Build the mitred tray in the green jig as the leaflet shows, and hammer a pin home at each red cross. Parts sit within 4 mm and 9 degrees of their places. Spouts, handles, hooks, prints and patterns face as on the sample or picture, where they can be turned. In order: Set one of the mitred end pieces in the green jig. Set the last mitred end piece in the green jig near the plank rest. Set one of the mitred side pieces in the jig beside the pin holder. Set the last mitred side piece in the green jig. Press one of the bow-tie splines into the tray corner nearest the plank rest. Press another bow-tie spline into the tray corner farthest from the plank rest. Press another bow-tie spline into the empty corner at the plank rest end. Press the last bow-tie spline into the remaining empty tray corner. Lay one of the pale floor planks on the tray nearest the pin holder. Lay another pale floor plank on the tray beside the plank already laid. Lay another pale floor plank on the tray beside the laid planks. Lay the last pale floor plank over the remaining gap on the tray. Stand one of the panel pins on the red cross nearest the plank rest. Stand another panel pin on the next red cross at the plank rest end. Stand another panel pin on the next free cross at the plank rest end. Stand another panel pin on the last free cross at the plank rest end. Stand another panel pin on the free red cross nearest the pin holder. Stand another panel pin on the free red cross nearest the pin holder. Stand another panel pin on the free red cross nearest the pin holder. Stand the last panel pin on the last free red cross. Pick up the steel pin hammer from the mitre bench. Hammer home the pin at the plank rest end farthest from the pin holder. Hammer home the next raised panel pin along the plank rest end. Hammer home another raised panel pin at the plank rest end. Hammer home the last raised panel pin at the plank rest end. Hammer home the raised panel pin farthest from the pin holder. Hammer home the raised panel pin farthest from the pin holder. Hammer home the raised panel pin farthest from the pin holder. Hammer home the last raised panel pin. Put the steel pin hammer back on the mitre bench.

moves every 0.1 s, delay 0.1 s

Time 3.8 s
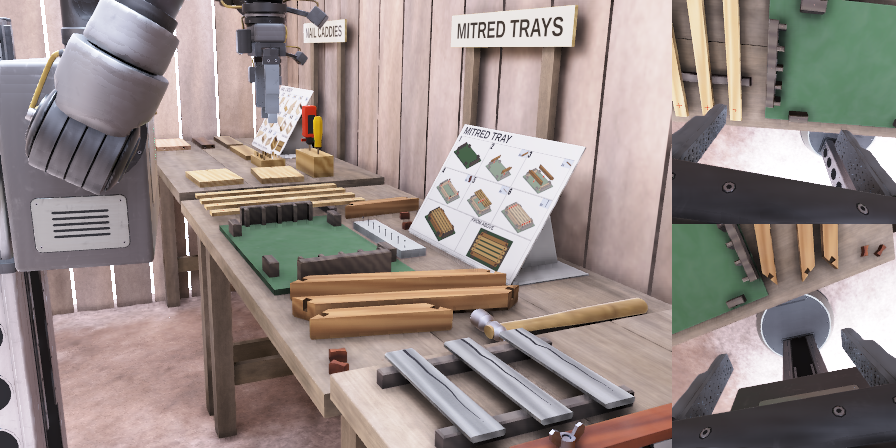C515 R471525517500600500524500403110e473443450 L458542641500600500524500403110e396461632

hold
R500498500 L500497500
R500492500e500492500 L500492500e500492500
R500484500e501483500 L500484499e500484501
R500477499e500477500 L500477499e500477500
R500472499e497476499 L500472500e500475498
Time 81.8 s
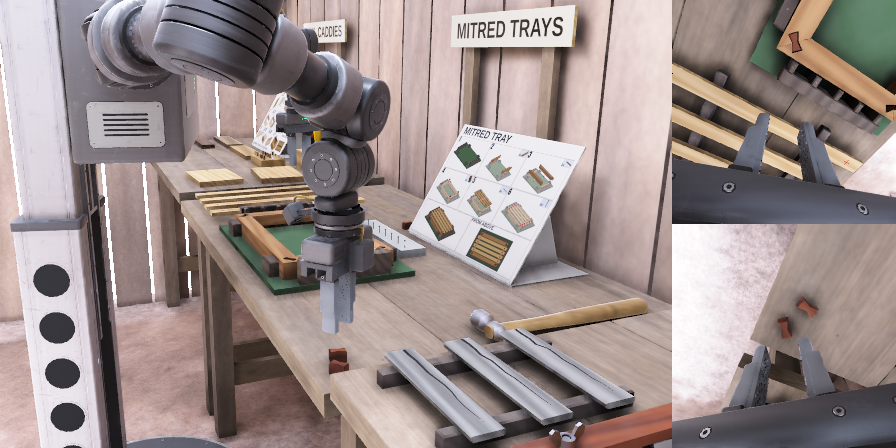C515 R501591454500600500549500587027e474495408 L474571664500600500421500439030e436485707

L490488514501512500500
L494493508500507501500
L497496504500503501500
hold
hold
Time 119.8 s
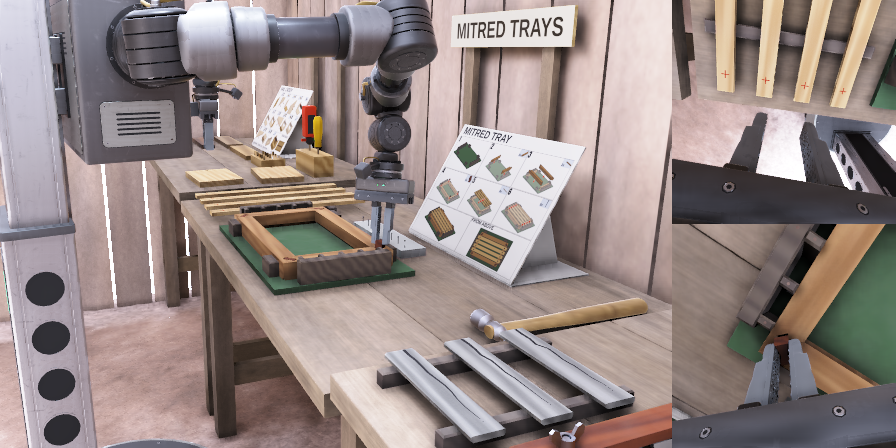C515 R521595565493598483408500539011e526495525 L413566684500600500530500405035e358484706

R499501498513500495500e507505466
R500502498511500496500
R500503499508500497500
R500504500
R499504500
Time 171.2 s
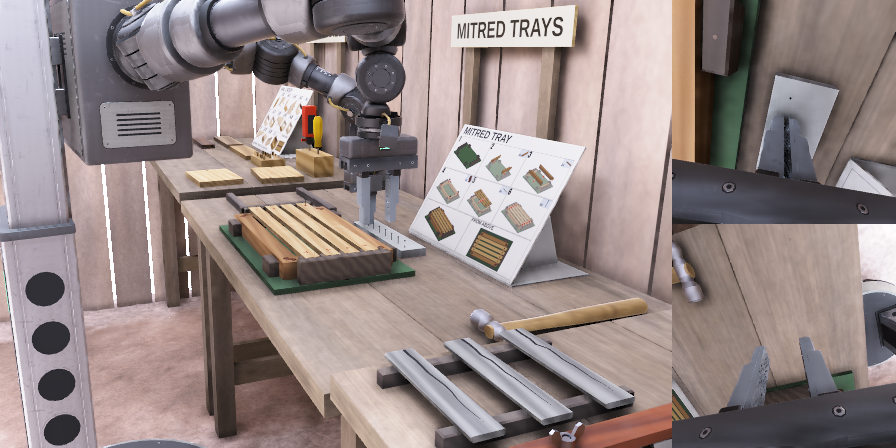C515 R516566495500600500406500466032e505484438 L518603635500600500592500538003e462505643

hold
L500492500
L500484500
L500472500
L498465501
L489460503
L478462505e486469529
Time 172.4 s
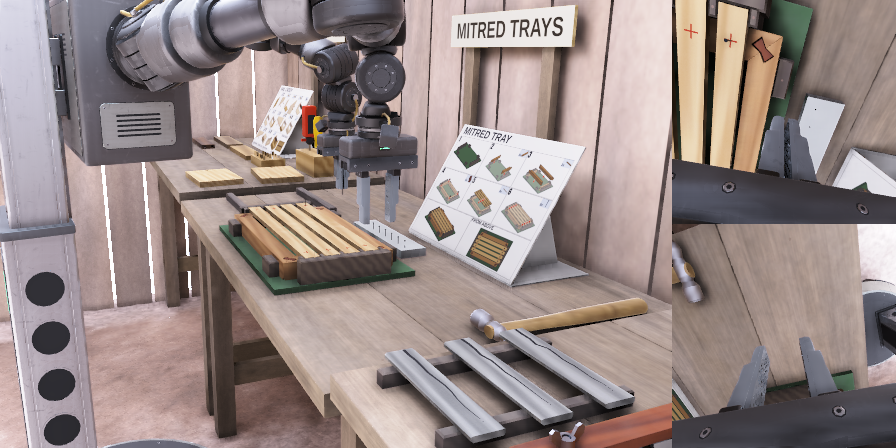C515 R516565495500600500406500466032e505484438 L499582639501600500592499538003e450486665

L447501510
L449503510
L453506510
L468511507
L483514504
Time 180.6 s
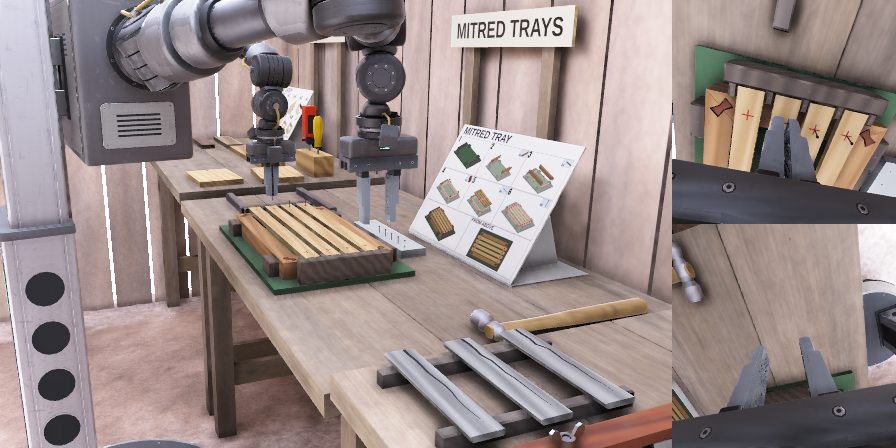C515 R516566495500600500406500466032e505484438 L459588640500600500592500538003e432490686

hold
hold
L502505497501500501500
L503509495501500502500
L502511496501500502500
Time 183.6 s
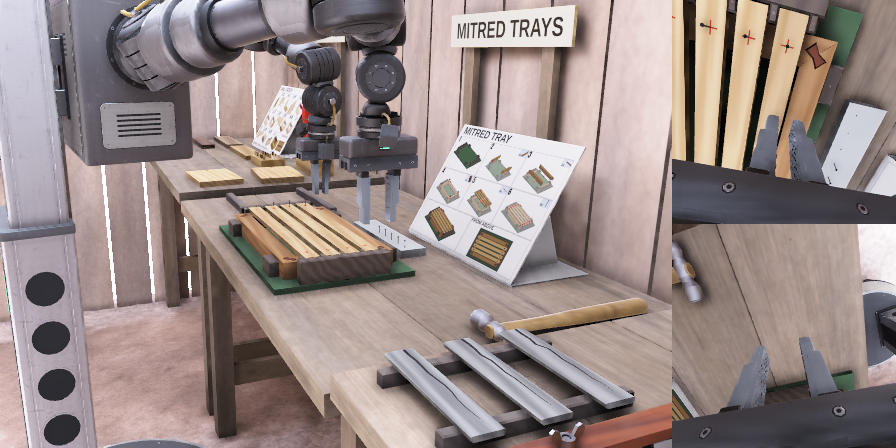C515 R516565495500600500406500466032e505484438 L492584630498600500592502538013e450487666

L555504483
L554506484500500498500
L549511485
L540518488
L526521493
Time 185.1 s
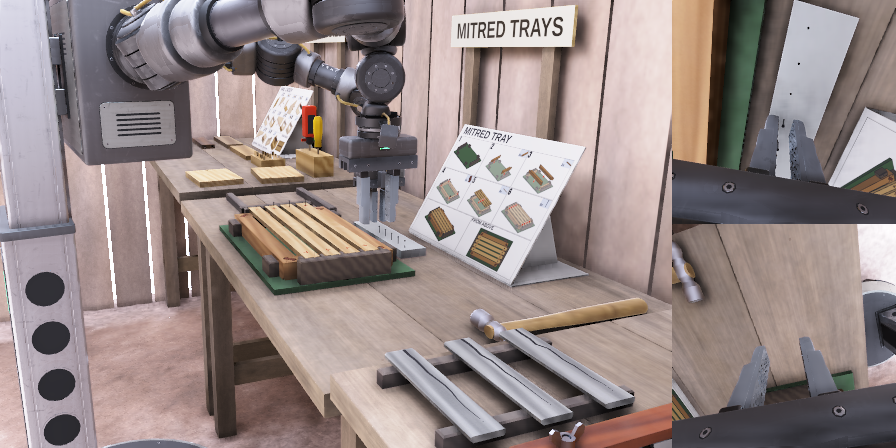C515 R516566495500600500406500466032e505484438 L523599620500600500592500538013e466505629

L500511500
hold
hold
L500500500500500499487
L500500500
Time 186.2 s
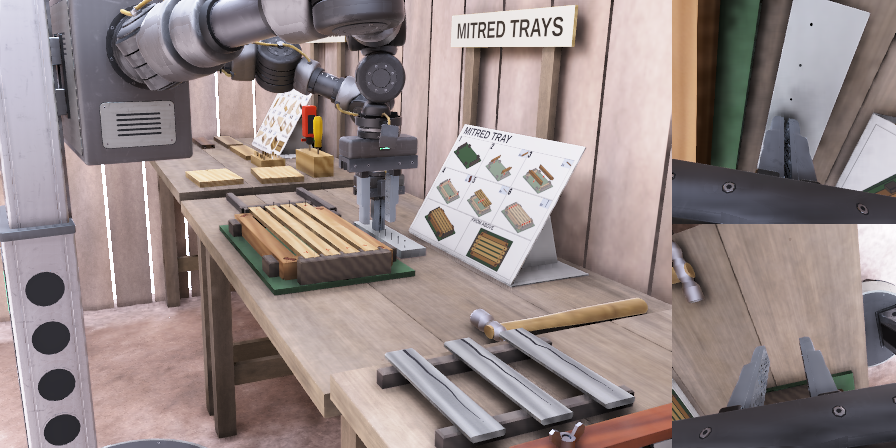C515 R516566495500600500406500466032e505484438 L523603620501600500592499538003e466509628

L500471500
L497463501
L487460504
L475463506499500501500
L461477510
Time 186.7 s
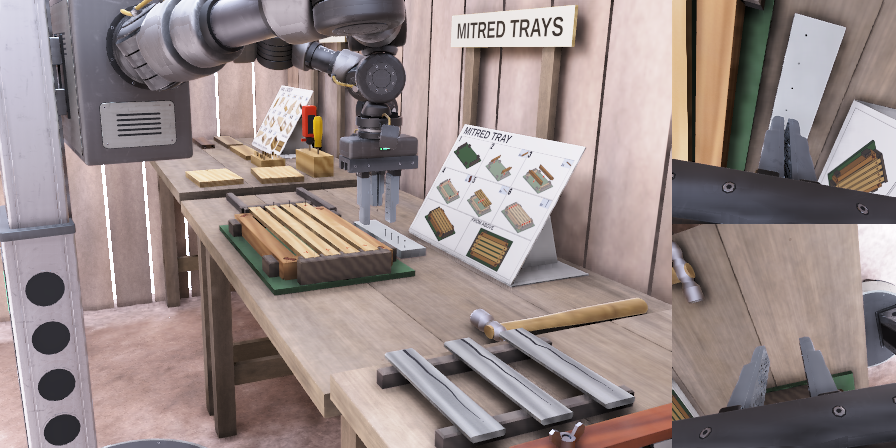C515 R516566495500600500406500466032e505484438 L521587621501600501592499538003e465497635

L450490512
L445499513
L445500513
L445501513
L445501513
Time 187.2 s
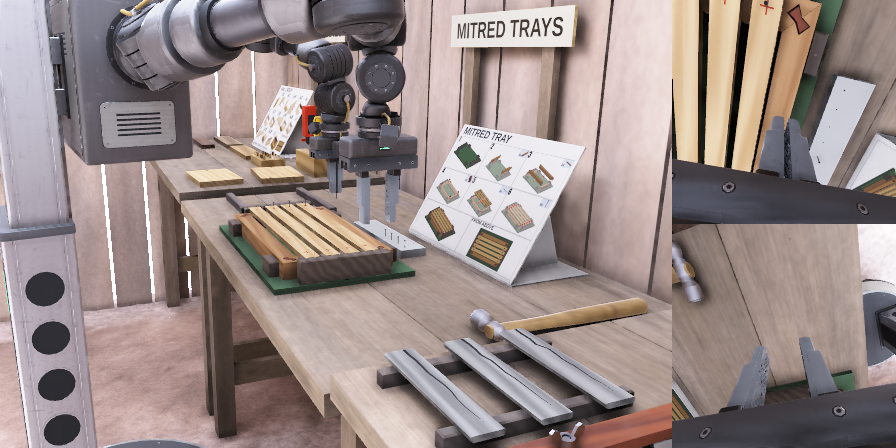C515 R516566495500600500406500466032e505484438 L495582627501600500592499538003e454488661

L445501513
L445501513500501501500
L445502512
L445502512500500501500
L447503512e475499524
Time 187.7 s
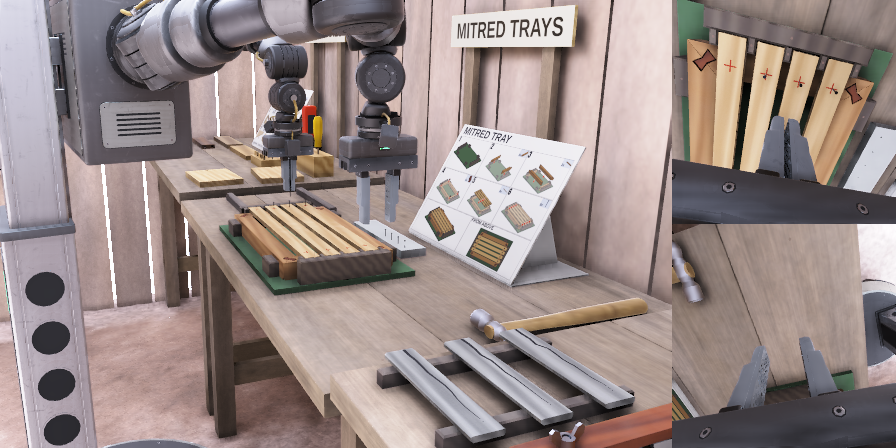C515 R516566495500600500406500466032e505484438 L468582633501600500593499537003e440487678

L451506512
L466511508
L482514504
L493511502
L498506501
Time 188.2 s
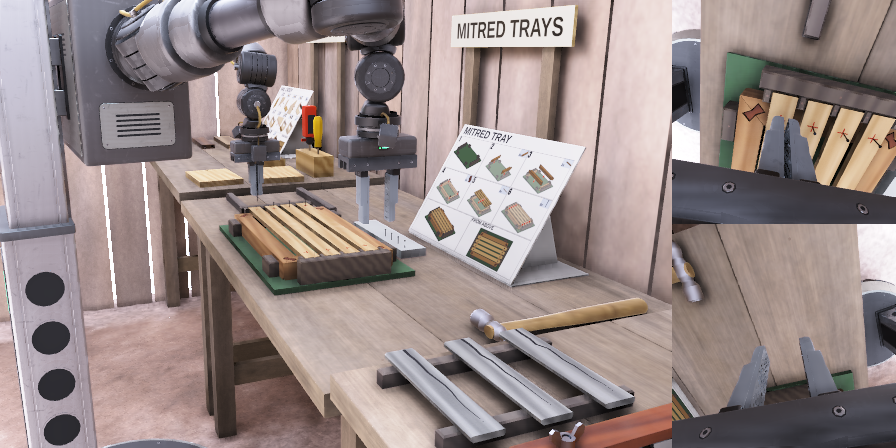C515 R516565495500600500406500466032e505484438 L450587637500600500593500538003e431490687

L500502500
hold
hold
hold
L501504496
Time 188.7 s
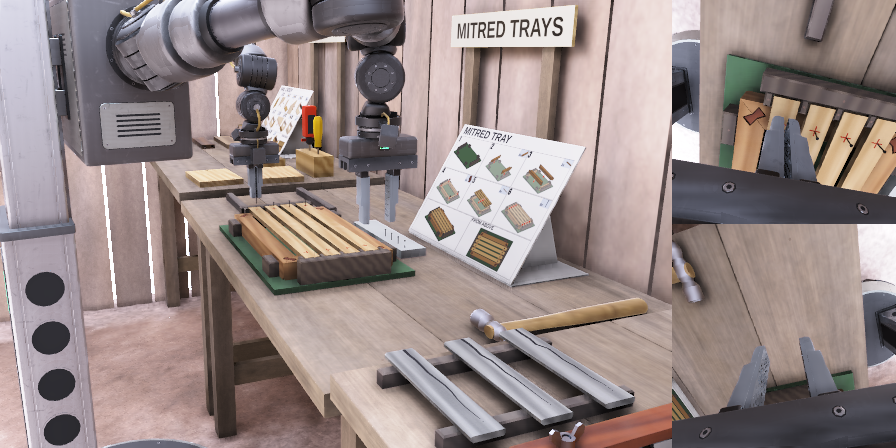C515 R516565495500600500406500466032e505484438 L449588637500600500593500538003e431491688

L502508493
L501510495
L500510498
L500509500499500500500
L500511500
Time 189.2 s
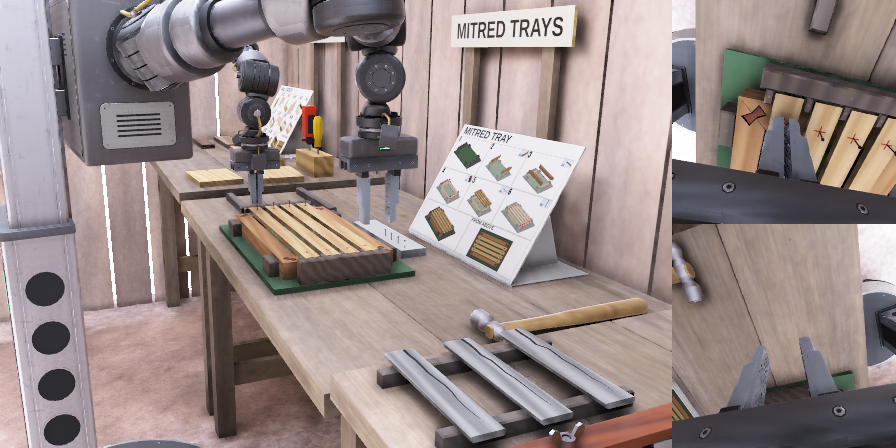C515 R516565495500600500406500466032e505484438 L450591635500600500593500538003e433494686

L500515500
L500516500500500501500
hold
hold
hold
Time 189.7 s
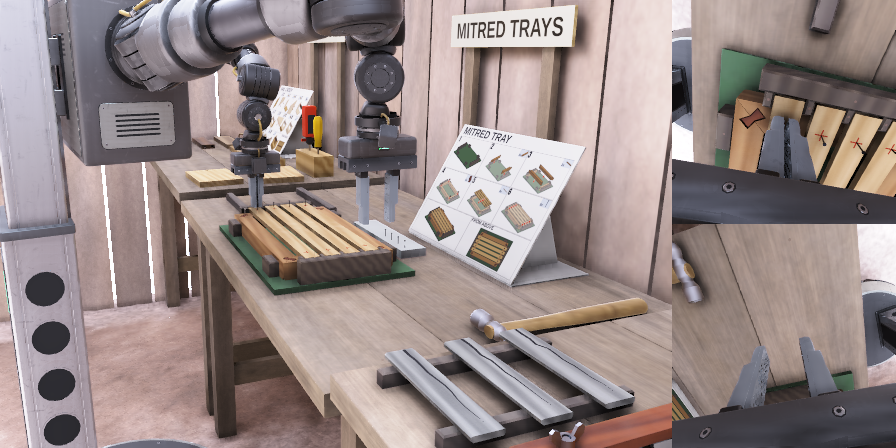C515 R515566495501600500406501466032e505484438 L450593635500600500593500538003e433497686

L500505500
L500501500500500500510
hold
L500501500
hold
R500500502 L499497500
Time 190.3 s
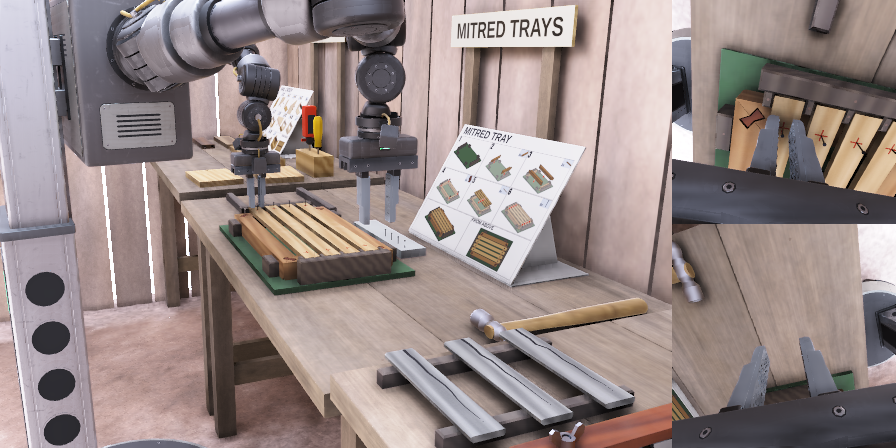C515 R516566495500600500406500466032e505484438 L450594635500600500593500538013e433497686

R502502512 L499487501
R505505524 L497475504500500500503
R509509538500499500500 L490468515500499500500e481470511
R511511548500499500496 L480467528500498501504e464469522
R511511554 L472473538500497501500e450477529
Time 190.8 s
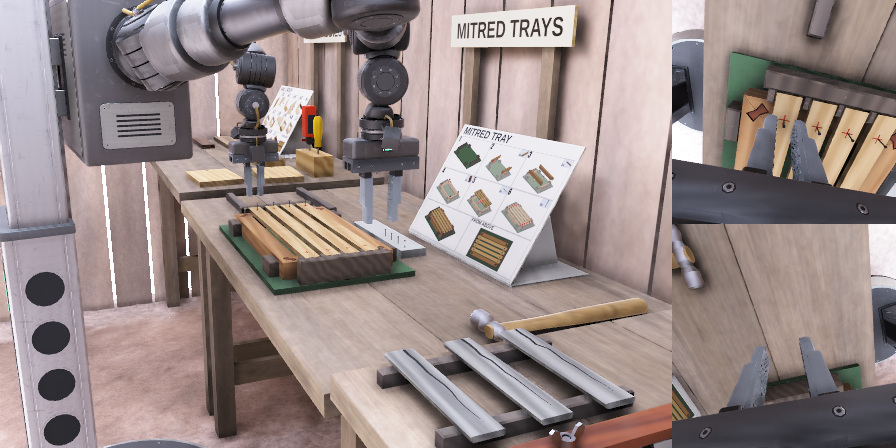C515 R518568504500600500406500465032e512481447 L448585637500600500592500538016e429489688

R511511556500499500494 L466480544500497500504e439486531
R512512555 L465484546500497500500e433492530
R512512554501499500497 L466485546500497500504e429494525
R513512554 L466485546500496500500
R512512554 L465485545500496500504
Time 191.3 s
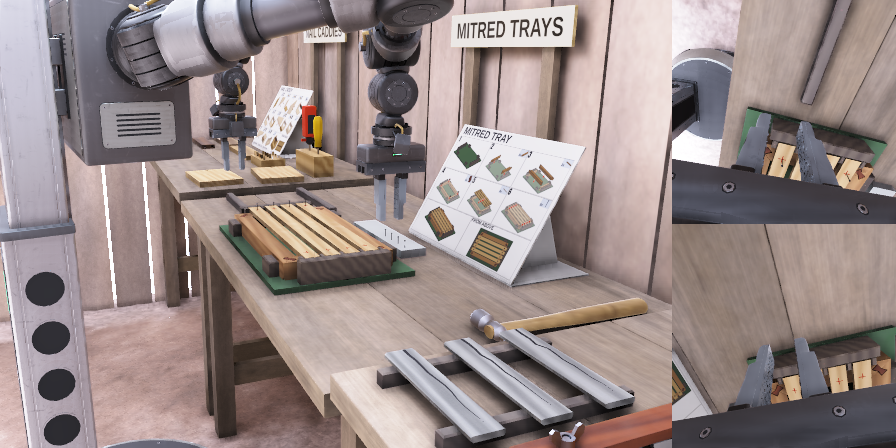C515 R524574532500600499407500464023e525479477 L432574659500600500590500543028e397481703

R512512555e508505556 L465485545501497501500e431497507
R512512555500499499495 L467486544501497501500e438498501
R513512554 L475489535e453503499
R513513554500499500500 L483493524501498500500e467507499
R513512553 L491496513
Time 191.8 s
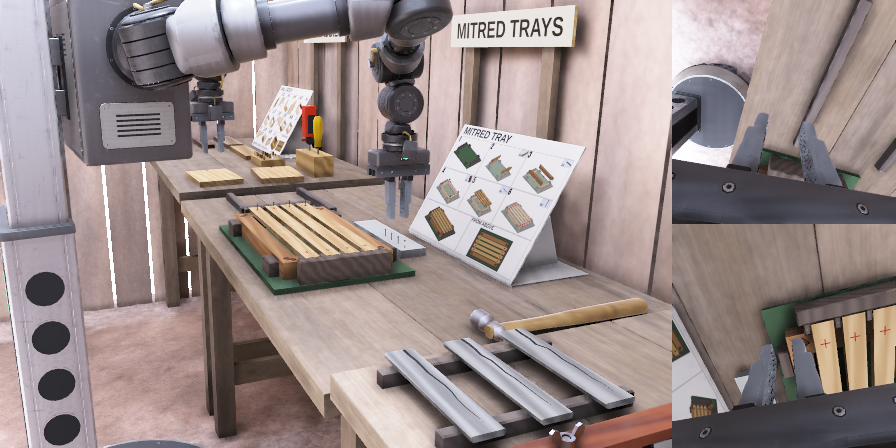C515 R529580560500600499407500463018e528483507 L415567680501600499588500548032e363482706

R513514552501499500496 L496498506501499501503
R512518547
R509523537
R506524523 L500500500500500500500
R503521509
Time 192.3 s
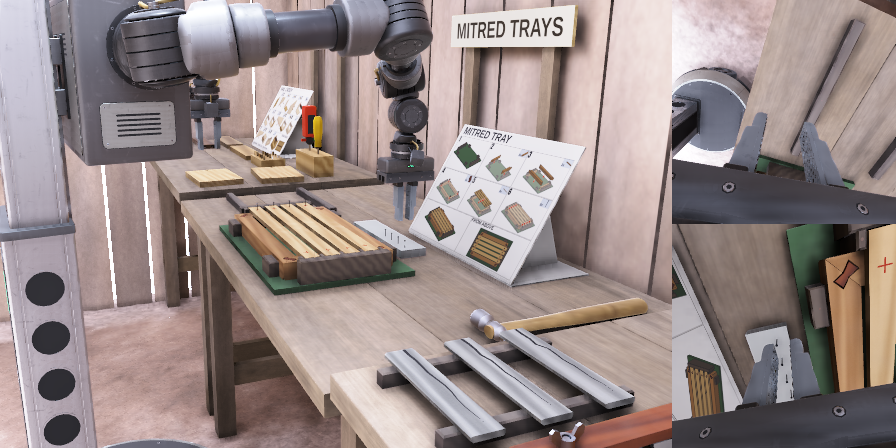C515 R535589585499600500408499462014e524491532 L413566684500600500587500549035e359483706

R502514501
R501507500 L500499499
hold
hold
hold
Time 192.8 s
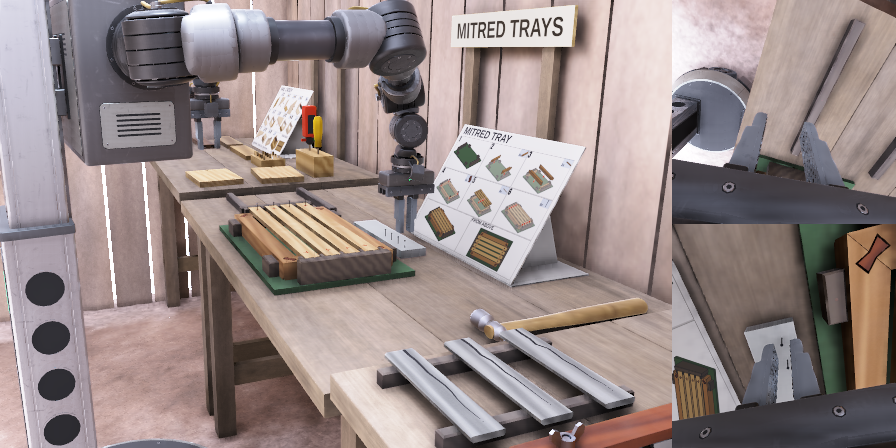C515 R536595588500600500407500462014e523496536 L413565684500600500587500549035e359483706

R500500499
R500501499
R502508499
R503515500
R502519500
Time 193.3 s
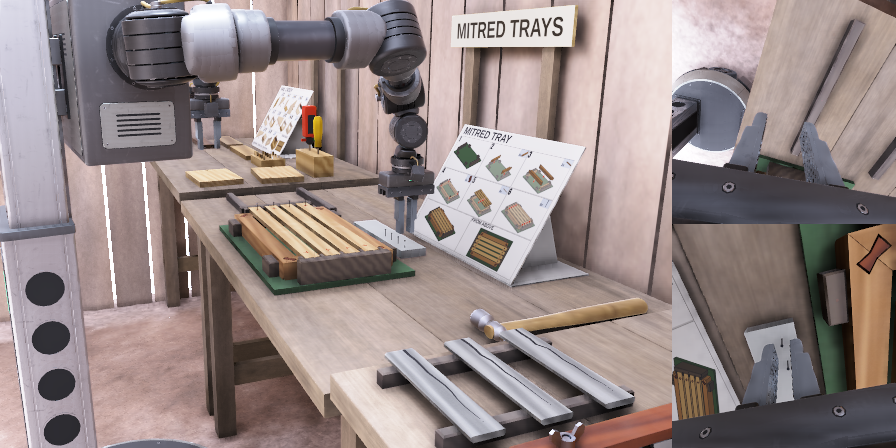C515 R536596588500600500407500462014e523497536 L413565684500600500587500549035e359483706

R501518500
R501510500
R500504499
R500500500500499499500
R500500500500499499486
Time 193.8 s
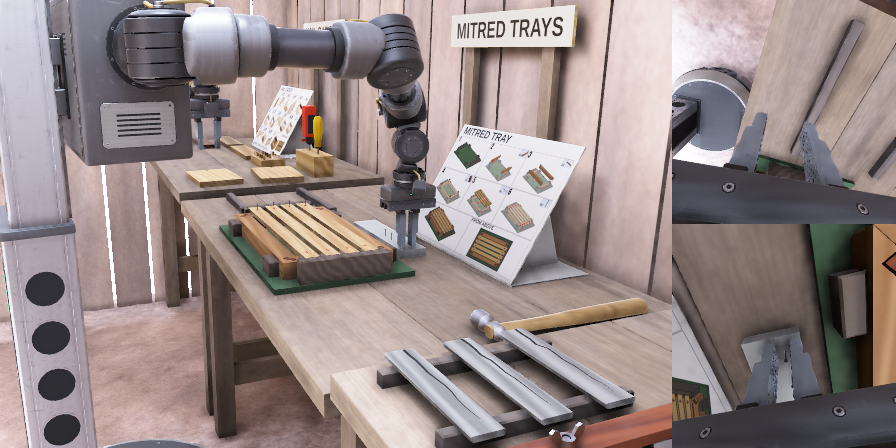C515 R537603588500600500407500462014e522502537 L413565684500600500587500549035e359483706

R500500500500500500500
hold
hold
hold
hold
R500493500
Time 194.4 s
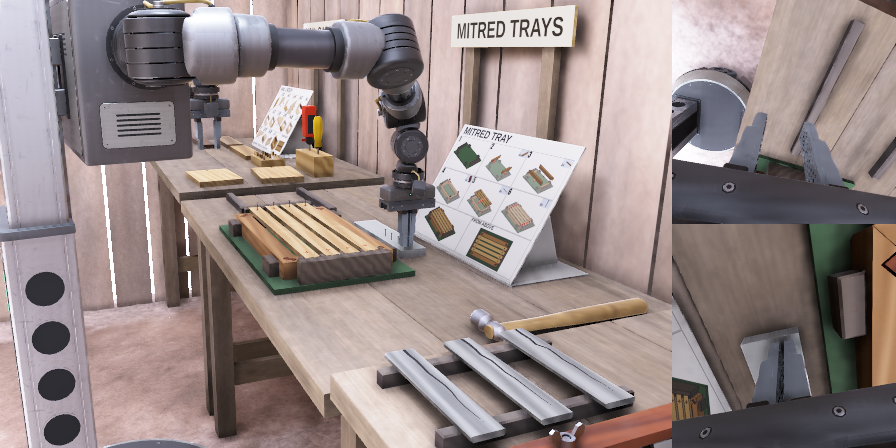C515 R537603588500600500408500462003e522502537 L413565684500600500587500549035e359483706

R500484500
R500473500
R499466499
R495461493
R489462485
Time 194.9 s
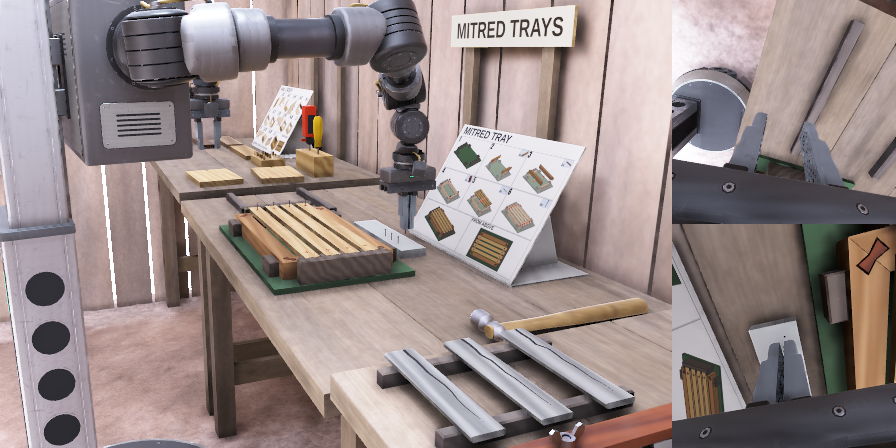C515 R537592588500600500408500462003e523495535 L413565684500600500587500549035e359483706

R480473473
R473487464
R470497459
R469500458e506495465
R470504460
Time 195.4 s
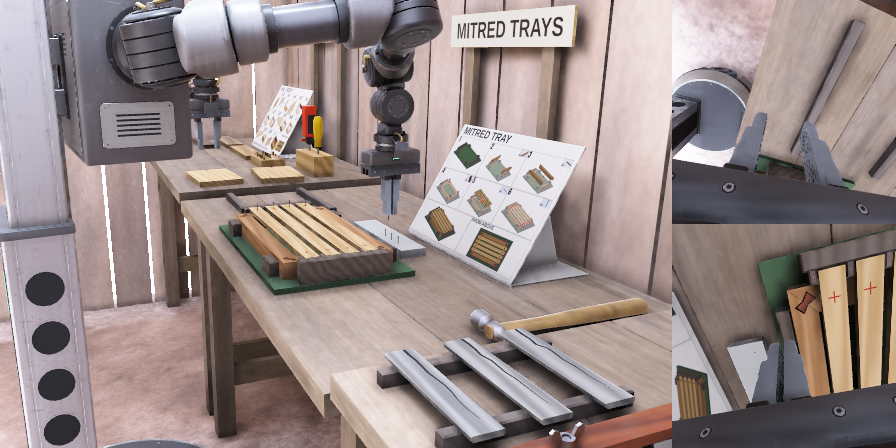C515 R525582572500600500408500462003e527486519 L413565684500600500587500549035e359483706

R473506464
R481511474
R490514487
R497511495
R499506499
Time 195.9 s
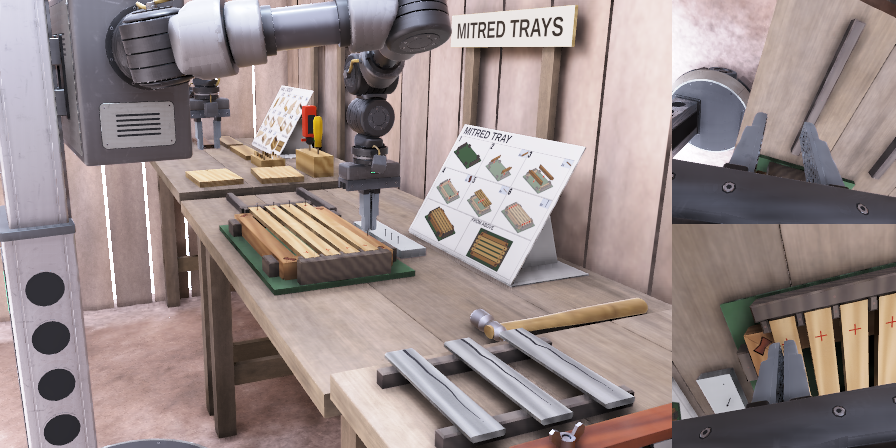C515 R515587558500600500408500462003e529488507 L413565684500600500587500549035e359483706

hold
hold
hold
R500500500
hold
hold
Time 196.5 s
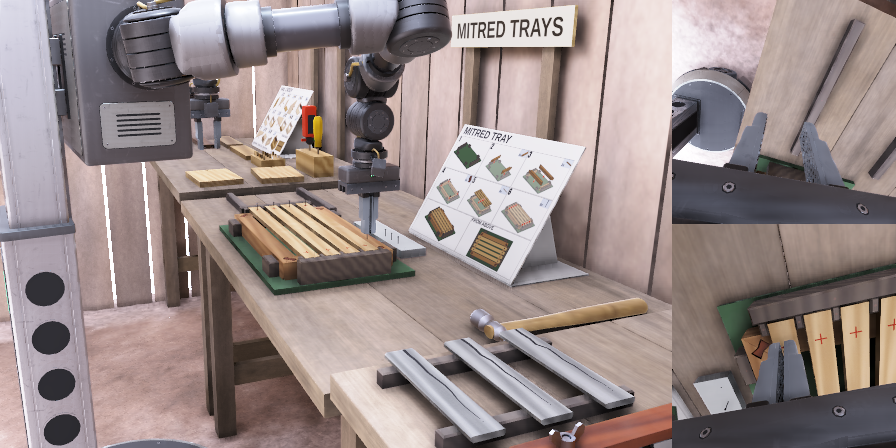C515 R515588558500600500408500462003e529489507 L413565684500600500587500549035e359483706

R499505502501500500500
R498509505
R498511504501500501500
R498511502
R499510500
R500512500
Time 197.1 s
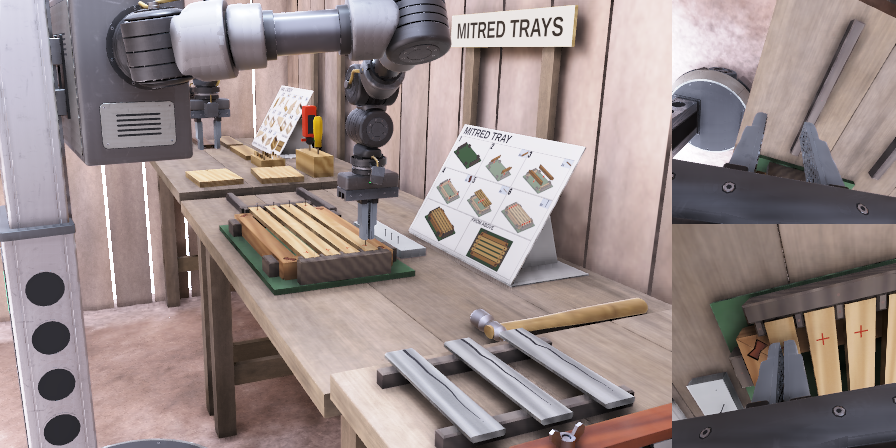C515 R514591560499600501408500462003e529492508 L413565684500600500587500549035e359483706

R500516500
R500517500
R500515500
hold
hold
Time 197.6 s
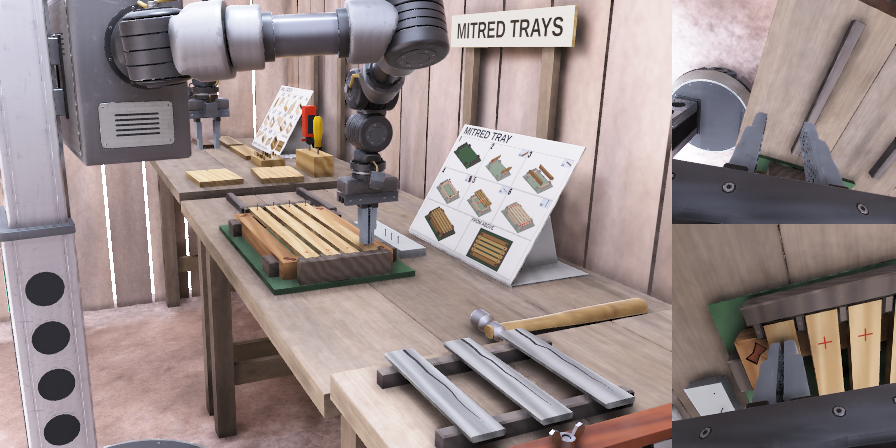C515 R514593560500600501408500462003e529494508 L412565684500600500587500549035e359483706

hold
R499506499
R499502499500500500510
R499501500
hold
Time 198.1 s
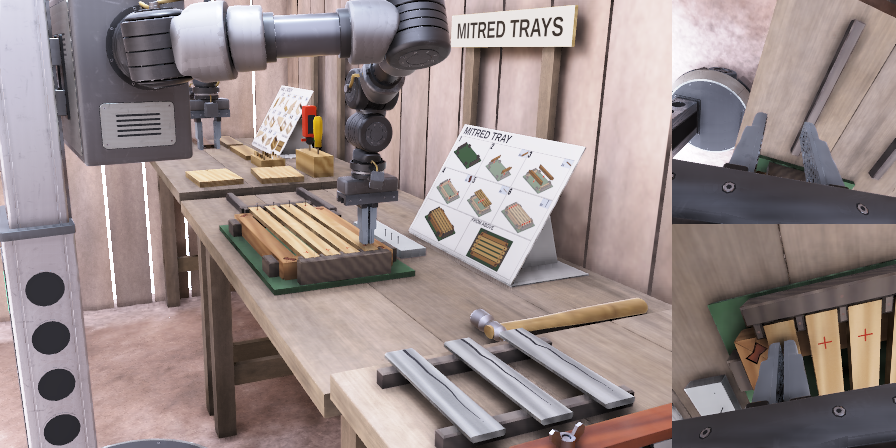C515 R514593560500600501408500462007e529493508 L413566684500600500587500549035e359483706

hold
R500497499
R501488500
R503479504
R509475516e496479512
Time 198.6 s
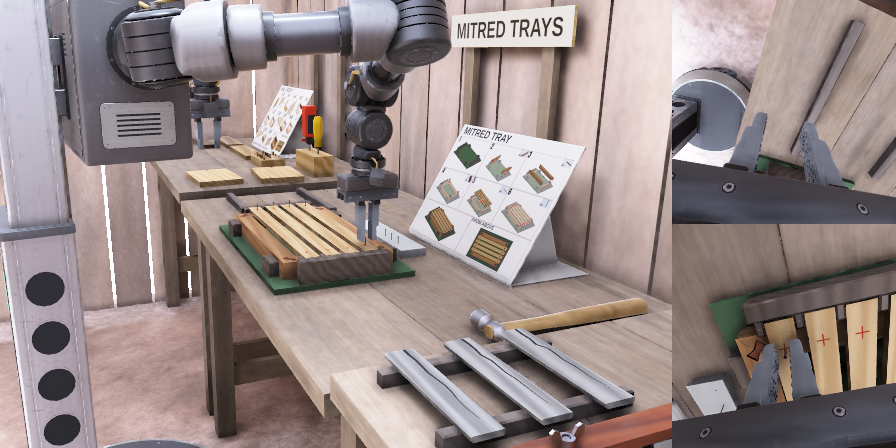C515 R514590560500600501408500462013e529492508 L413565684500600500587500549035e358483706

R516478530
R522488541499500500500
R525500547
R527506549
R526508547
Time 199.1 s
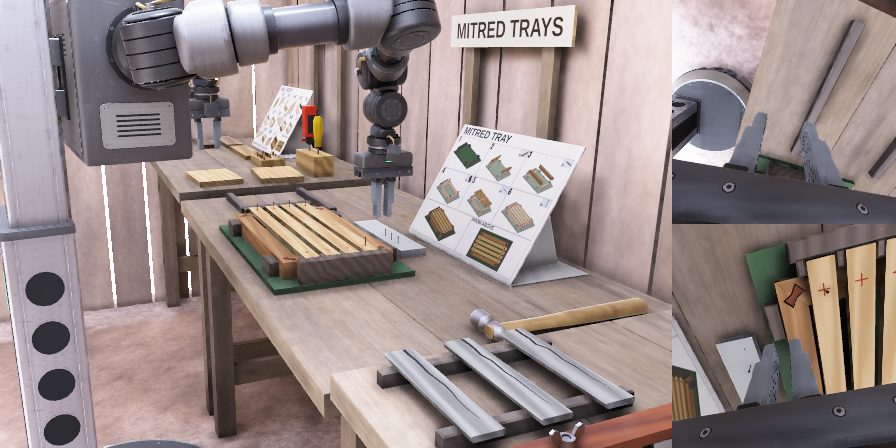C515 R524584578499600500408499462013e527487521 L413565684500600500587500549035e359483706

R523513541500500499500
R518519534
R511523521
R506521509500500499500
R502515501
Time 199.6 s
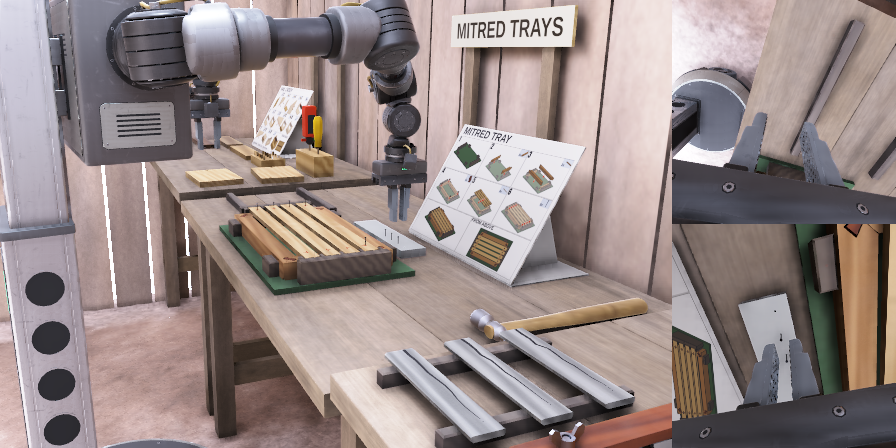C515 R533592595500600500408500462013e520494541 L413566684500600500587500549035e359483706

R501507500
R500502500
hold
hold
hold
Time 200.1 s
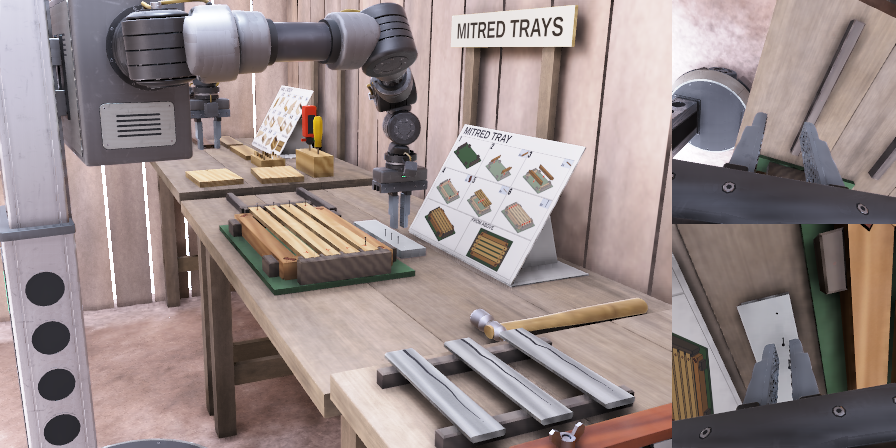C515 R533595596500600500408500462013e520497542 L413565684500600500587500549035e359483706

R501508499
R502516500
R501521500
R501518500
R500512500
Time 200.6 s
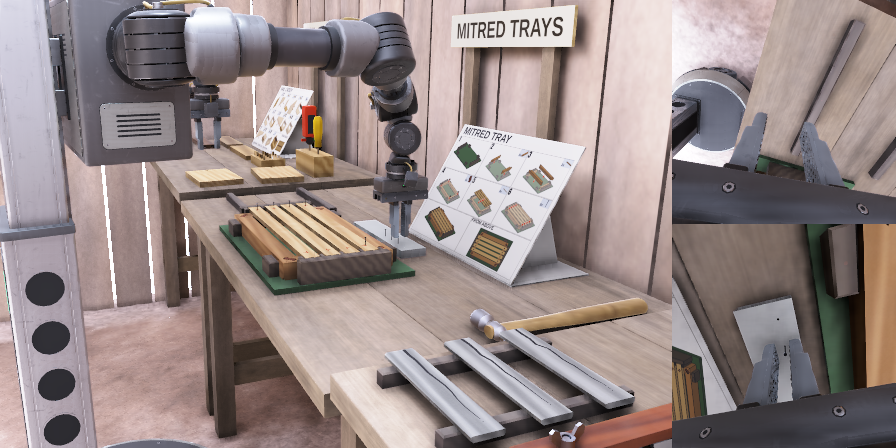C515 R534601596500600500408500462013e519501543 L413565684500600500587500549035e359483706

hold
hold
R500500500500500500487
R500500500
hold
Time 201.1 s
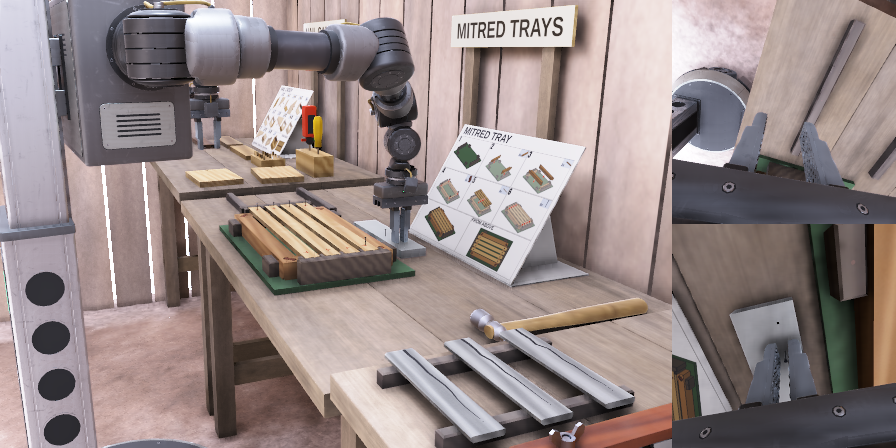C515 R534603596500600500408500462004e519503544 L413565684500600500587500549035e359483706

hold
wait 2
R500492500
R500484500
R500472500
R498465498
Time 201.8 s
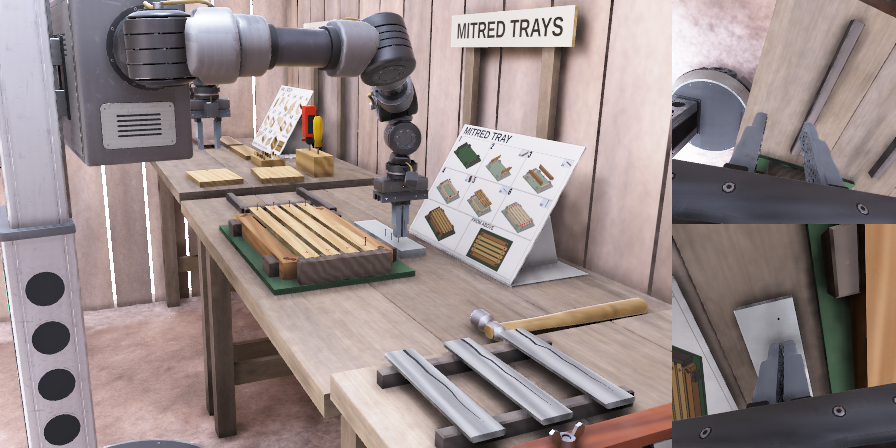C515 R534599596500600500408500462003e519501543 L413565684500600500587500549035e359483706

R494460491
R488462482
R480475470
R473489461
R469498456e511491461
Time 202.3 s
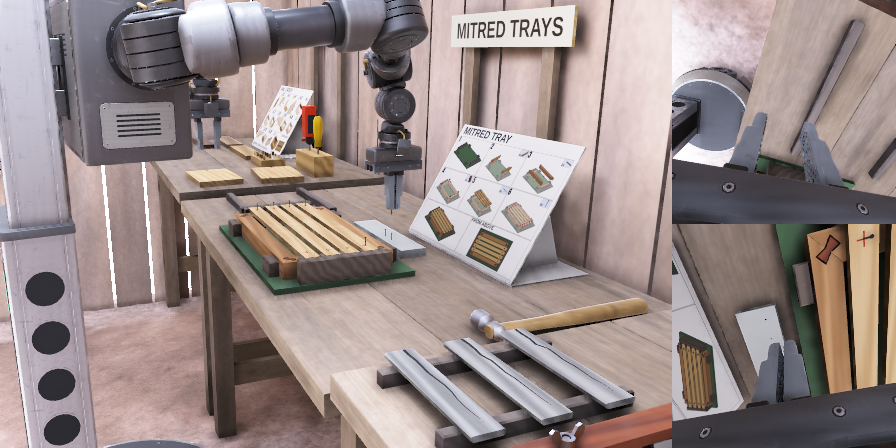C515 R528583587501600500408501462003e523488533 L413566684500600500587500549035e359483706

R469500456
R469501456
R469501456
R471502458
R473506461
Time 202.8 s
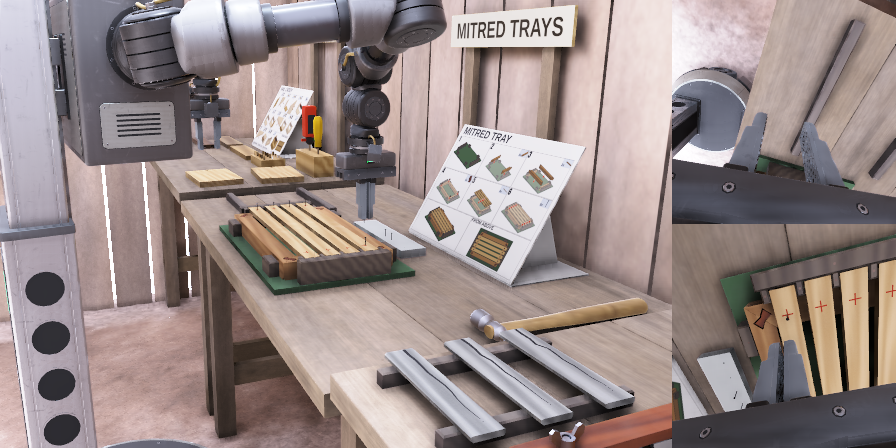C515 R512582564501600500408501462003e528485514 L413566684500600500587500549035e359483706

R481511473
R490514487
R496511496
R499506499
hold
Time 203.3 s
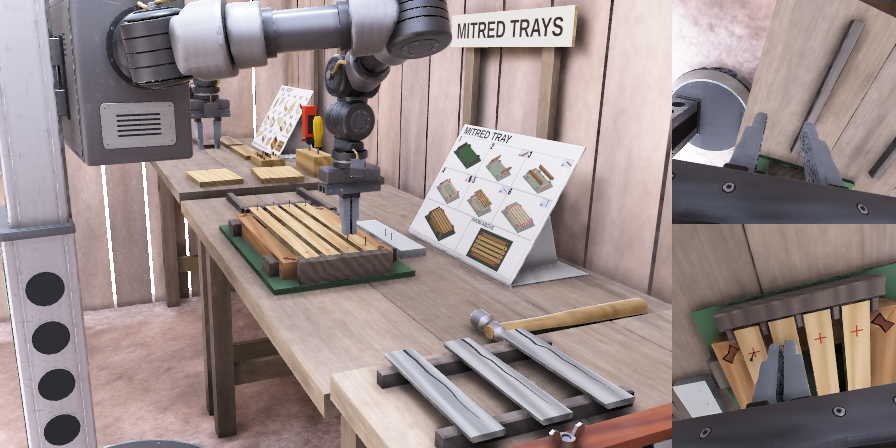C515 R505587555500600500408500462003e529489507 L413565684500600500587500549035e359483706

R500501499
hold
hold
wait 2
R498504503502500499500
R497508505504500499500
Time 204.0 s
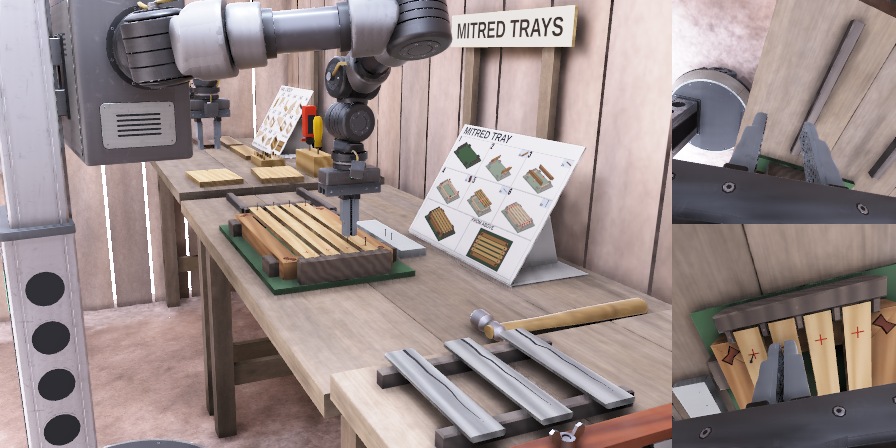C515 R506588554500600500408500462003e529490507 L413565684500600500587500549035e359483706

R498511504503500499500
R500510502
R500510500
R500511500
R500515500
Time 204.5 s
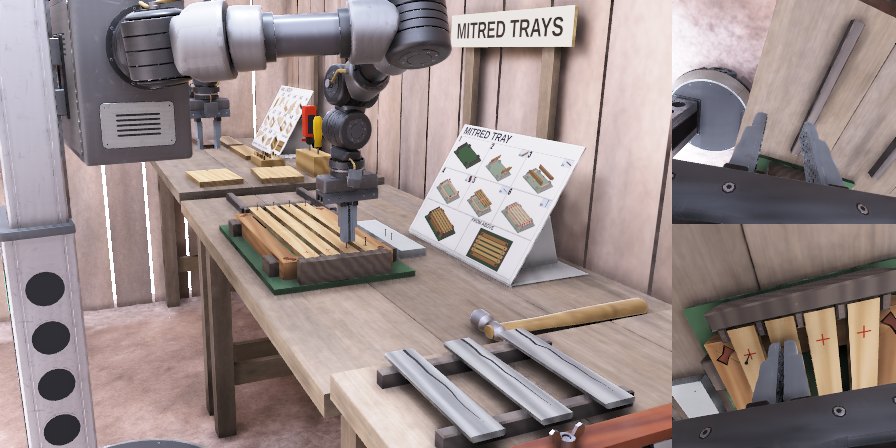C515 R505591556502600503408503462003e530493507 L413565684500600500587500549035e359483706

R500516500
hold
hold
R499511500
Re500504502
hold
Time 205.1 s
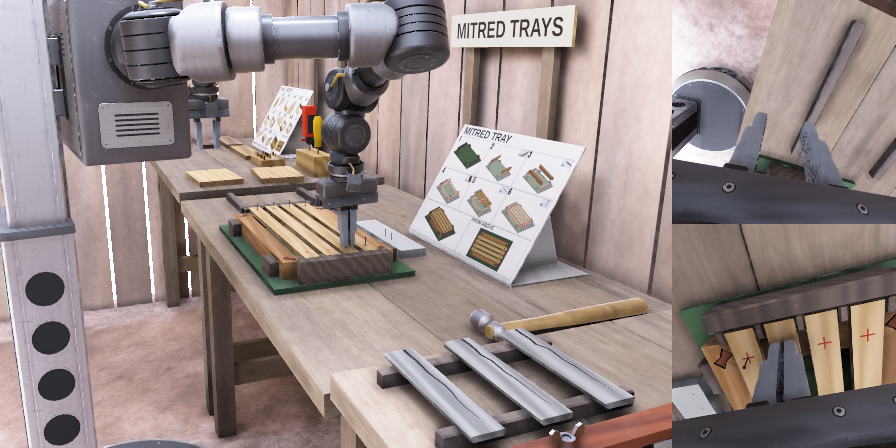C515 R505593556502600504408503462003e530495507 L412565684500600500587500549035e359483706

R500510500500500501500
hold
hold
R500505500
R500501500500500500510
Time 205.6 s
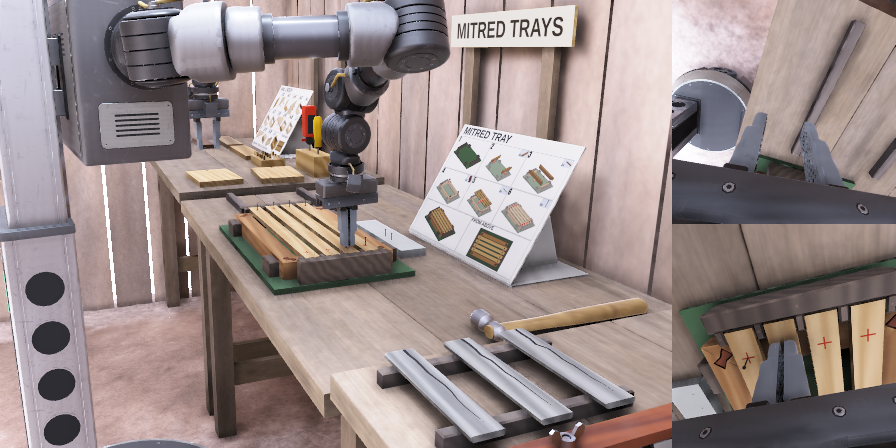C515 R505593556502600504407503462003e530495507 L412565684500600500587500549035e359483706

R500501500
hold
hold
R499497500
R500488500
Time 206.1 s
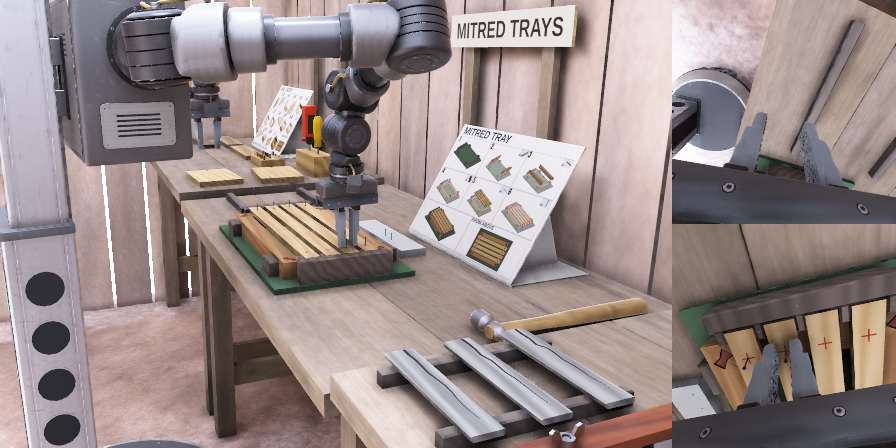C515 R505594556502600504407503462013e530495507 L413565684500600500587500549035e358483706

R502478504
R510474517499500501500
R517477531e495479522
R523488542
R526498548499500500500
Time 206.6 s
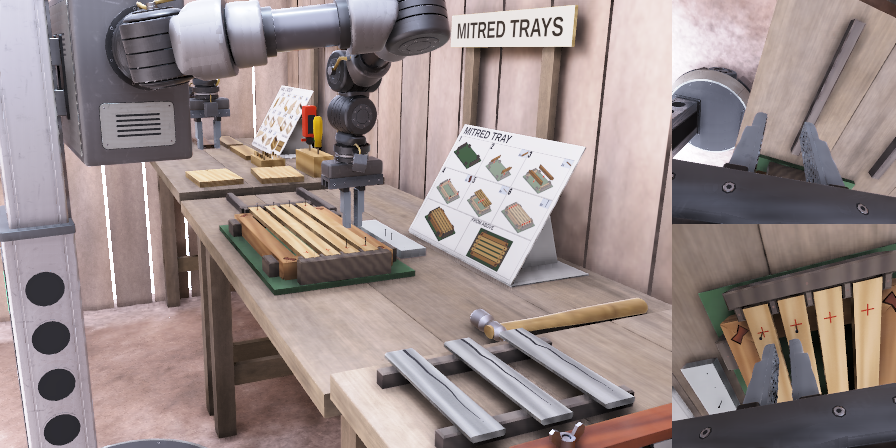C515 R508584562501600503407502462013e529487510 L413565684500600500587500549035e359483706

R527505548
R528505549499500500500
R528505549499500500500
R526506548499500500500
R523512543
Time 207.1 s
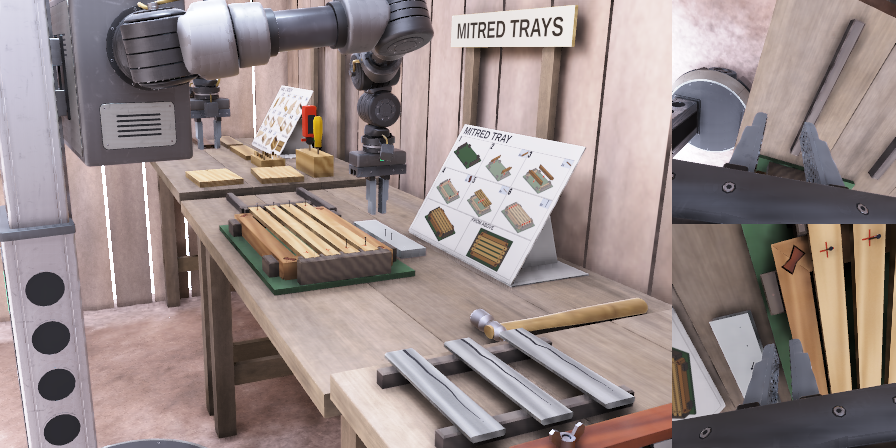C515 R522585587500600501407500462013e524489532 L413565684500600500587500549035e359483706

R520518536500500500500
R513522522
R507522510
R502515502
R501507500
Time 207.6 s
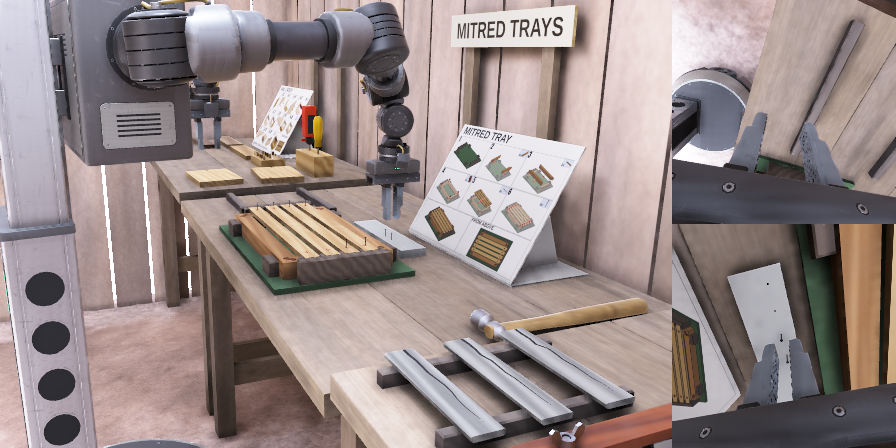C515 R530593603499600500407499462013e516497549 L413566684500600500587500549035e359483706

hold
R500501500
hold
hold
R501509499499500500500
R502517499
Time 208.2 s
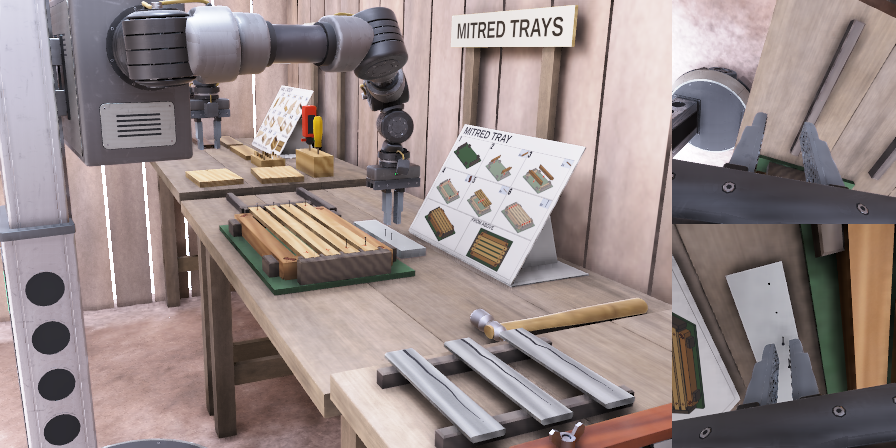C515 R530595603500600501407500462013e516499549 L413565684500600500587500549035e359483706

R501521500
R501518500
R500511500
hold
hold
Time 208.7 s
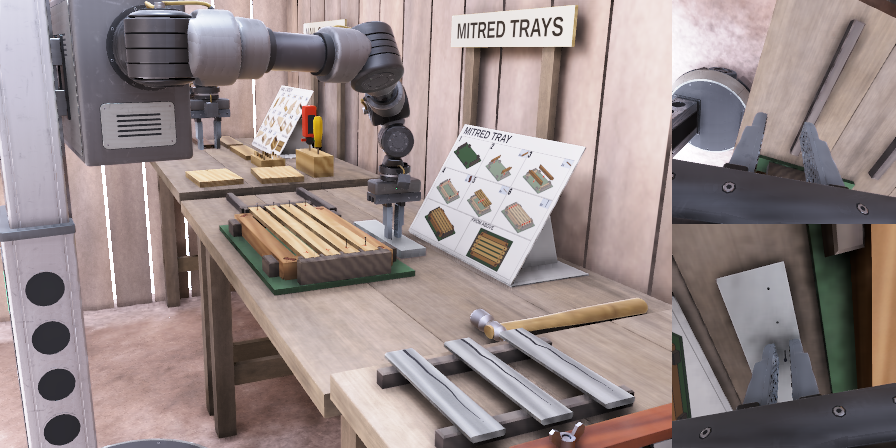C515 R531603603500600500407499462013e515505551 L413565684500600500587500549035e359483706

R500500500500500500487
hold
hold
hold
hold
